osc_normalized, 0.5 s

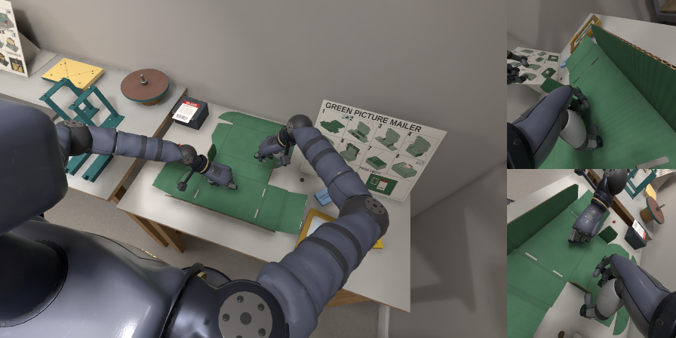R 573 -164 132, 5 -24 -97, 0 97 -24, 22, tips 17 21 107, 17 73 108, 6 44 74, -10 40 66, -21 39 59. L 489 -4 0, 15 -7 -99, -3 100 -8, 22, tips 17 -21 105, 17 -73 108, 6 -44 74, -10 -40 66, -21 -39 60. Base. Camera 81 -221 885, 51 13 -85, 32 -95 4

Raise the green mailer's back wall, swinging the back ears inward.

[0.000, 0.000, 0.000, 0.000, 0.000, 0.000, -0.99, -0.004, -0.202, 0.093, 0.031, 0.194, 0.087, -0.014, 0.350, 0.314, -0.022, 0.370, 0.358, -0.049, 0.363, 0.290, 0.000, 0.000, 0.000, 0.000, 0.000, 0.000, 0.42, 0.000, 0.000, 0.000, 0.000, 0.000, 0.000, 0.000, 0.000, 0.000, 0.000, 0.000, 0.000, 0.000, 0.000, 0.000, 0.000, 0.000, 0.000]
